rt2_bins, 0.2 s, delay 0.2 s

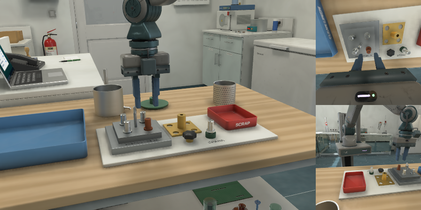R 623 165 118, -1 0 -100, -27 -96 0, 34. Base. Camera 24 495 333, 81 -49 -31, -53 -85 -3

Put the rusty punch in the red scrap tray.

0 127 128 113 128 128 128 177 128 128 128
